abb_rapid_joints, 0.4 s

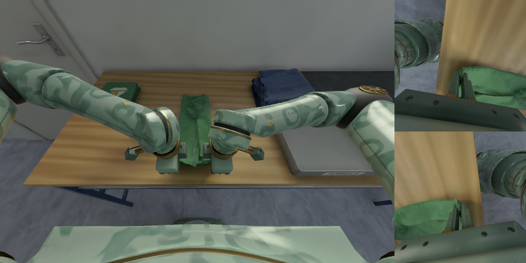R joints 87 25 -92 133 -145 111 161, 326 -55 56, 9 5 -100, -100 0 -9, 8. L joints 102 26 -106 134 102 -91 48, 327 68 57, 9 -6 -99, 100 1 9, 7. Torso joints 286. Base. Head 0 55. Camera 160 0 470, 57 0 -82, 0 -100 0
T_ROB_R: MoveAbsJ [86.9,25.3,-92.2,132.7,-144.9,110.7,161.3], vmax, fine, tool0;
T_ROB_R: g_MoveTo 7.5;
T_ROB_L: MoveAbsJ [102.3,26.1,-106.3,134.4,102.0,-90.9,47.5], vmax, fine, tool0;
T_ROB_L: g_MoveTo 6.6;
Set_torso [286.0];
Set_base [0.0,0.0,0.0];
Set_head [0.0,55.0];

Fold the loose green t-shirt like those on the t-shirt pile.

T_ROB_R: MoveAbsJ [91.1,26.0,-86.7,134.1,-137.2,112.6,160.2], vmax, fine, tool0;
T_ROB_R: g_MoveTo 8.0;
T_ROB_L: MoveAbsJ [108.2,27.8,-102.3,135.6,111.5,-90.6,45.2], vmax, fine, tool0;
T_ROB_L: g_MoveTo 7.2;
